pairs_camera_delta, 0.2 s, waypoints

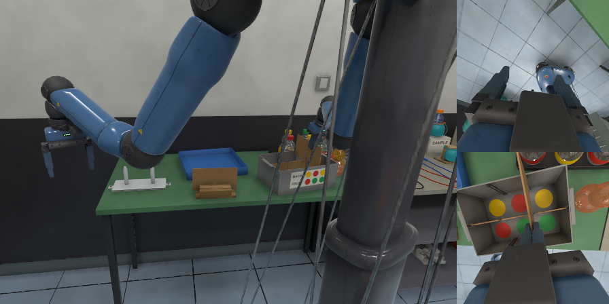R 387 -28 1377, -15 76 64, 94 -10 34, 6. L -454 46 868, -3 94 35, 82 -18 54, 94. Base. Camera 636, 3 -94 -35

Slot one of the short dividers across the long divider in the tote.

R: position x=+0 y=+12 z=+6 rotation rx=-0.7 ry=+0.1 rz=-0.2 grip=-6 | L: position x=+0 y=+0 z=+0 | base forward=+0 left=+0 turn_left=+0.0
